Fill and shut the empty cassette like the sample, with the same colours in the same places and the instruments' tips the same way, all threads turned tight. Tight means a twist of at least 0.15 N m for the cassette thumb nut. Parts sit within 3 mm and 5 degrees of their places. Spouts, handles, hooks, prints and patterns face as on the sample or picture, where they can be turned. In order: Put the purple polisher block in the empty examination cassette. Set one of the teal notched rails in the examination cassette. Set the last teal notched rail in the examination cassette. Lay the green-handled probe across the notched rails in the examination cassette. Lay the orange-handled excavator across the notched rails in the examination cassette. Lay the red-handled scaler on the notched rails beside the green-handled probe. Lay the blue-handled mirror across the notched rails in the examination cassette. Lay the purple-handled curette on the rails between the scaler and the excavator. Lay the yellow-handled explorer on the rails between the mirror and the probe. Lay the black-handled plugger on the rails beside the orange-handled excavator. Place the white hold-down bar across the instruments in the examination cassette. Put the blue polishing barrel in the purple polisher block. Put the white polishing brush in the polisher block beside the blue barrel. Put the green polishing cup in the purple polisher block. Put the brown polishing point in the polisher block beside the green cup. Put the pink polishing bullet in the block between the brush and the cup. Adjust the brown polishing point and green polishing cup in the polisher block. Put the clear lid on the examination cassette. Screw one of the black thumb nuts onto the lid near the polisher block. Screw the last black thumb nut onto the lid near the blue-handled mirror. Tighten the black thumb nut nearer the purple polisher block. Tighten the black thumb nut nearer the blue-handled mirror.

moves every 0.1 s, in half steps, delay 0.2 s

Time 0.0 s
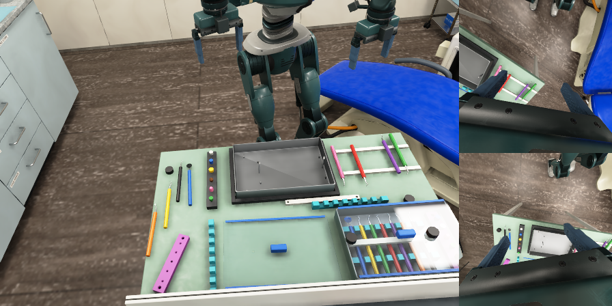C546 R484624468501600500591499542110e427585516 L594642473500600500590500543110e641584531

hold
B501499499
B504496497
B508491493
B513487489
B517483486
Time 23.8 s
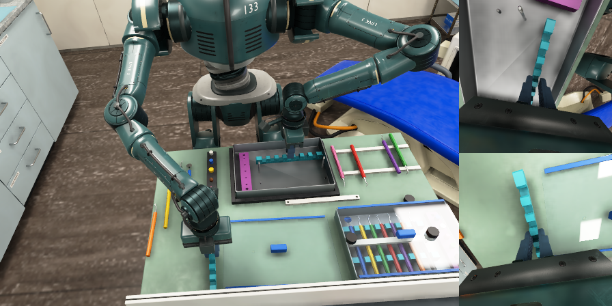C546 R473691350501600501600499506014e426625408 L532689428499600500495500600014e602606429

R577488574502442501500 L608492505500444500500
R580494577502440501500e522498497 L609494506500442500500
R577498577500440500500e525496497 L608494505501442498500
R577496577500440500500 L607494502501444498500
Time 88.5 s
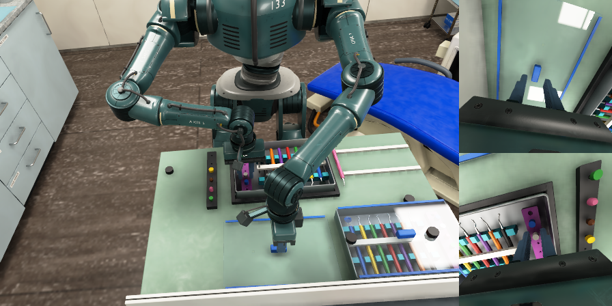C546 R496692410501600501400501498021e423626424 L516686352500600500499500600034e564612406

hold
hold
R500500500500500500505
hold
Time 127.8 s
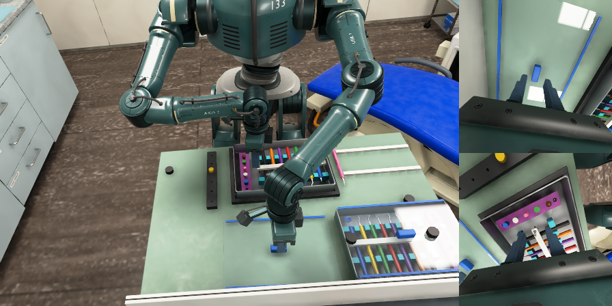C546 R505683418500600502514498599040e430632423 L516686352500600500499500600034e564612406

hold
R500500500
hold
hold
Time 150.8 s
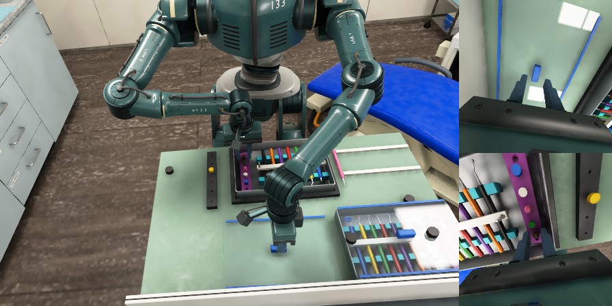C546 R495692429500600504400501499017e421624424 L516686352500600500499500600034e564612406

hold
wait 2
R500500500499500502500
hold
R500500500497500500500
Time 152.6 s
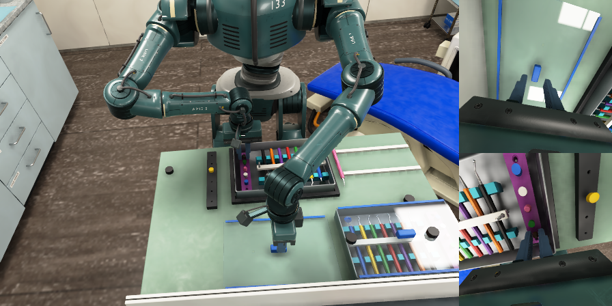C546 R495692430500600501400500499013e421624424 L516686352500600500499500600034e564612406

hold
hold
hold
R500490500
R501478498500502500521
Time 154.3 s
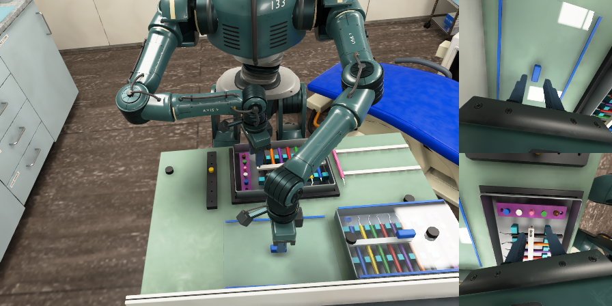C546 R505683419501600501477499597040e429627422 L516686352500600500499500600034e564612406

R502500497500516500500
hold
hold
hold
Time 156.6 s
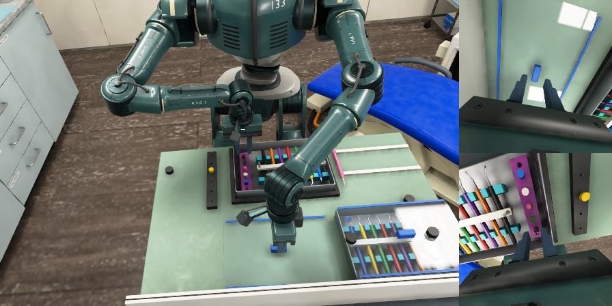C546 R495686430500600500400500498022e421621423 L516686352500600500499500600034e564612406

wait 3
R500506500497500500500
R500512500494500501500
R500518503494502501500
R500522503496502499500
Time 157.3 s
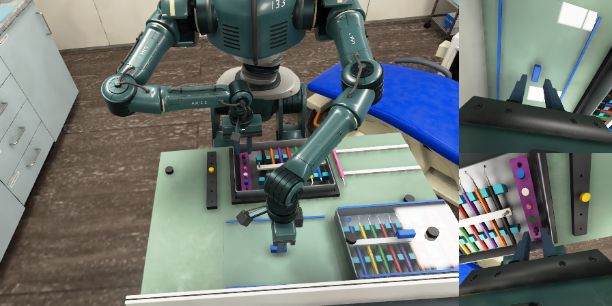C546 R495687430500600499400500498022e421621423 L516686352500600500499500600034e564612406

R500522500
R498518499
hold
hold
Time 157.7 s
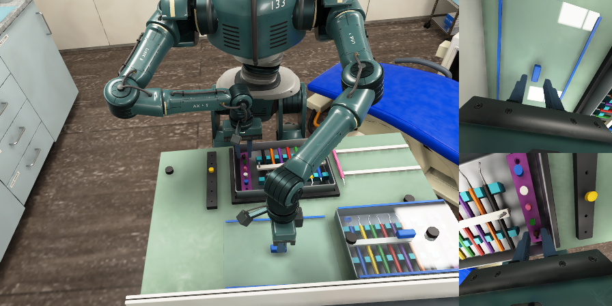C546 R495691430500600496400500499022e422623423 L516686352500600500499500600034e564612406

hold
R500500500500500500478
hold
hold
hold
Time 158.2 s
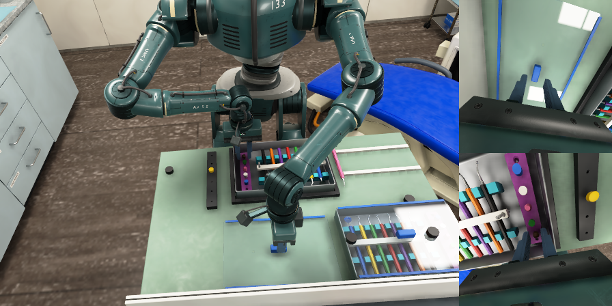C546 R495692430500600496400500499019e422624424 L516686352500600500499500600034e564612406

hold
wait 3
R501500498503500500500
R501500498504500501500
R501500498504500501500
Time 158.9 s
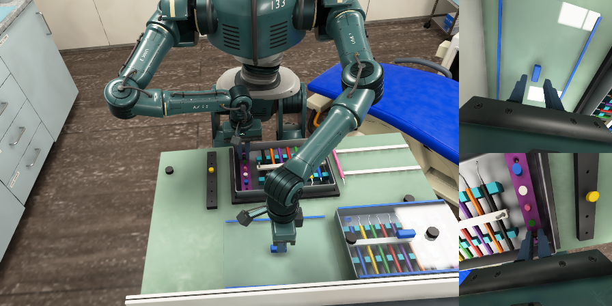C546 R495692430500600497400500499010e422624424 L516686352500600500499500600034e564612406

R501500498504500501500
R501500498503500500500
hold
R501500498500500497510
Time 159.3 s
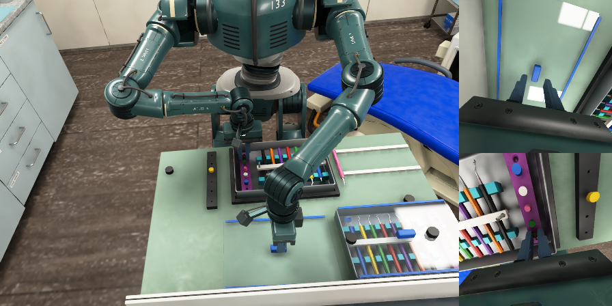C546 R495692430499600501400499499010e422624423 L516686352500600500499500600034e564612406

R501500498500500500503
R500500500500500500500
hold
hold
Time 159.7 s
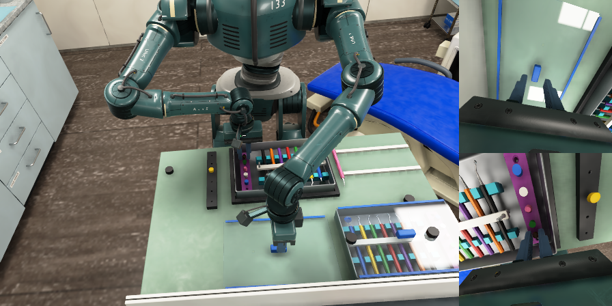C546 R496692429500600501400500499013e422624423 L516686352500600500499500600034e564612406

hold
R500502500500500500506
hold
hold
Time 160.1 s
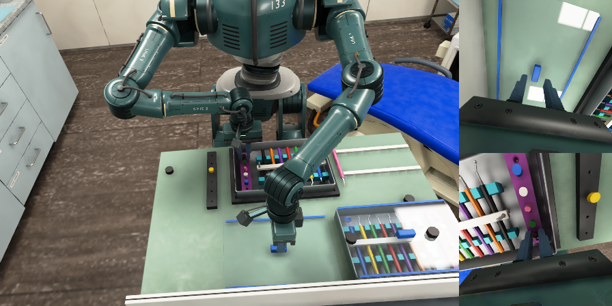C546 R496692430500600501400500499013e422624424 L516686352500600500499500600034e564612406

hold
R500494500
R499482502
R501470498500508500521
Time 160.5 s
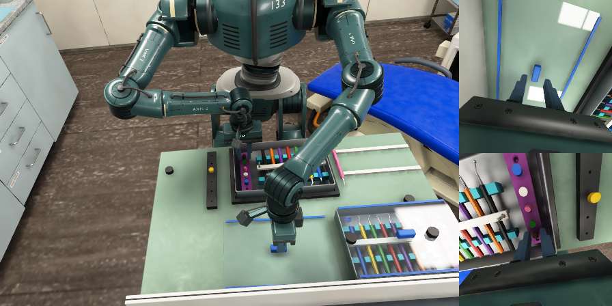C546 R496692430500600501400500499019e422624424 L516686352500600500499500600034e564612406

R505458494500522500500
R511462486500546500500
R519480479500572500500
R522496474502588501500e520508493
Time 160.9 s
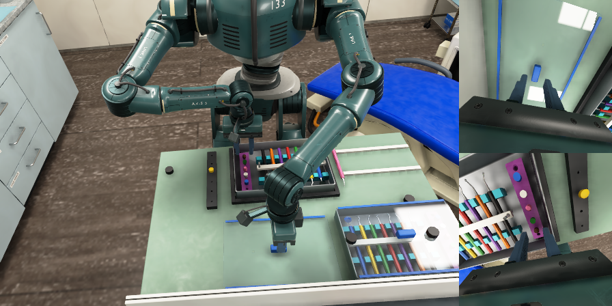C546 R496685429500600501401500511035e422621423 L516686352500600500499500600034e564612406

R522500474502594501500e522512494
R521498473500594500500
R522500474500594500500
R521500476500590500500
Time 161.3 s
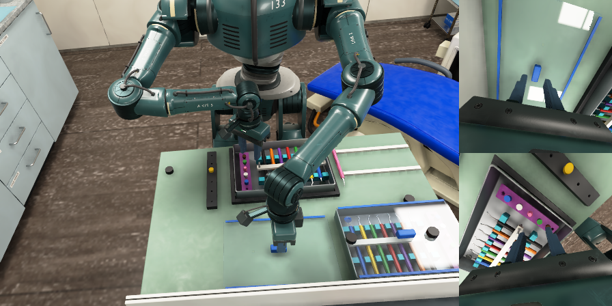C546 R501683423500600501428499570040e425623422 L516686352500600500499500600034e564612406

R520500477499580502500
R515500481499562502500
R510500487500542500500
R505500494500524500500
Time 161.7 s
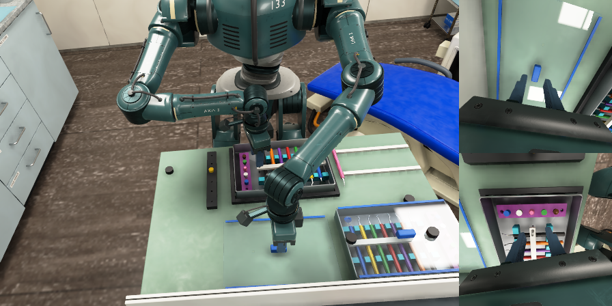C546 R505683418500600501483499599040e430627422 L516686352500600500499500600034e564612406

hold
hold
hold
hold
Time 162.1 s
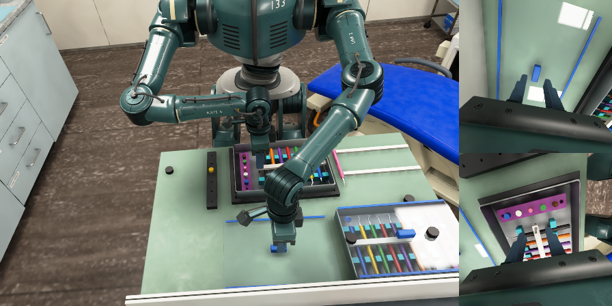C546 R506683417500600501499499600040e431629422 L516686352500600500499500600034e564612406

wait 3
L500506500
L497514500
L497524500
L499530502
L499530502
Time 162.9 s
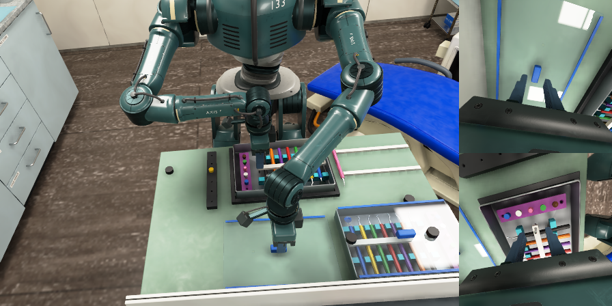C546 R506683417500600501498499600040e431629422 L516688352500600500499500600034e563613406

L500526500
L500522500
L500516500
L500510500
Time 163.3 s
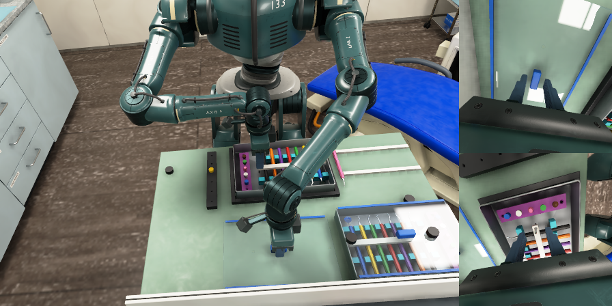C546 R506683417500600501498499600040e431629422 L515694352500600500499500600034e561617407

hold
L500500500
hold
L500500500500500500466
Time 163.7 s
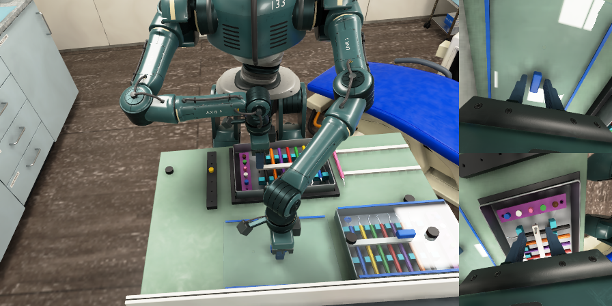C546 R506683417500600501498499600040e431629422 L515696352500600500499500600034e560618407

L500500500
hold
hold
hold
hold
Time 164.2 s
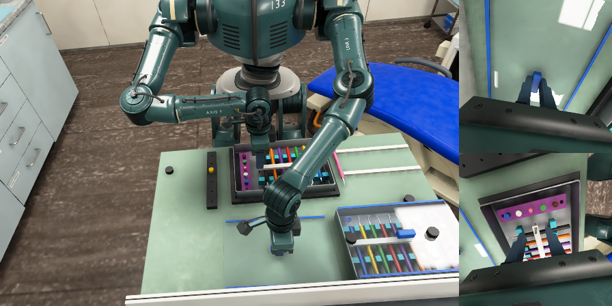C546 R506683417500600501498499600040e431629422 L515696352500600500499500600016e560618407

R500498500 L500498500
R497488500 L500488500
R492478501498496499500 L500472500
R469476504498480499500 L500444503
R442480506500462500500 L500422513
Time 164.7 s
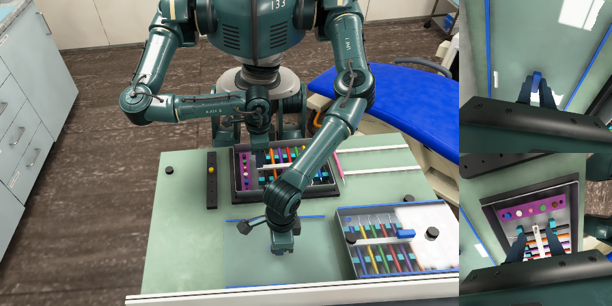C546 R506681417500600501498499600040e431628421 L515695352500600500499500600016e561618407

R419490511500448500500 L505426542
R405500512500438500500 L509442573
R399504513500434500500 L515466595501498498500
R399504513502434501500 L516482603e565468507
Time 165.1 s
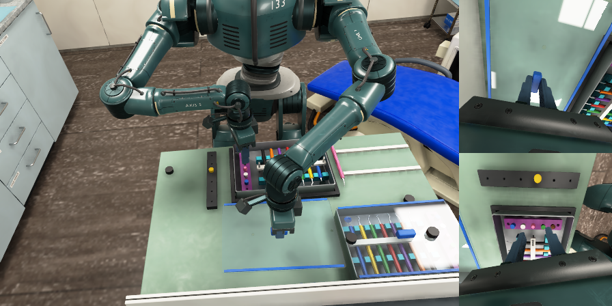C546 R492678419501600500467500594040e420624425 L516680358500600500499500600016e569609406

R397506512502434501500 L515492608e555474510
R397506512500434500500 L514494607
R399506513500434500500 L514494607502498501500
R400504511500434500500 L514492607
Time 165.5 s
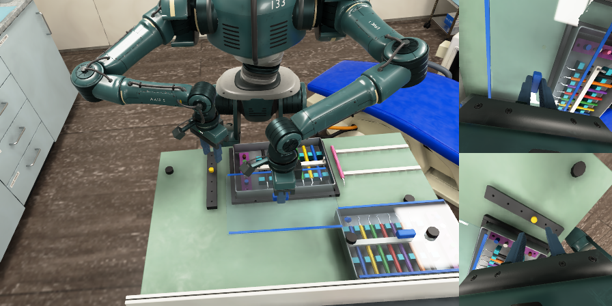C546 R470679421501600501426500567040e399619437 L519676381500600499498501600016e584602407

R397504512500434500500 L515492608
R402506513499436502500 L515496605
R416518511499446502500 L512508593
R434530507502456501500 L510520576501498498500e503506500
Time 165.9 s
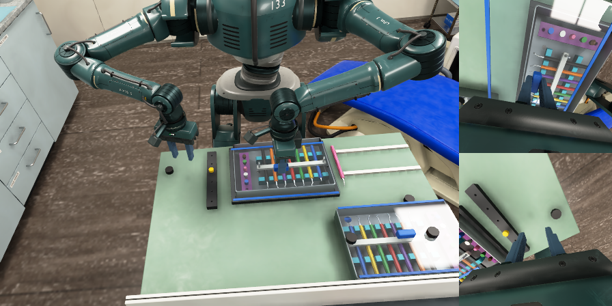C546 R447680423501600500403501525040e384613457 L522675404499600499497501600016e592599410

R462532503502474501500 L506526545e497510498
R487528500 L501526516e492510497
R497516500 L500516503
L500504500
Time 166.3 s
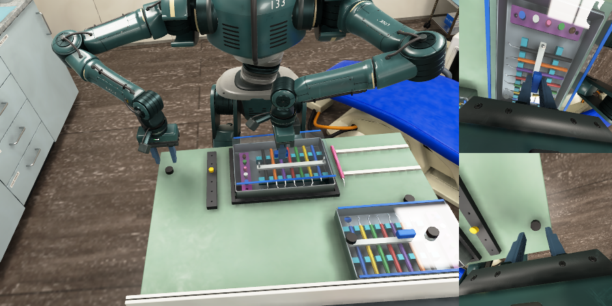C546 R436686424500600501400500499040e379611469 L523679417500600500496500600016e594601410

hold
hold
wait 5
R500504500500492500500 L500504500
R501510498500484500500 L500510500
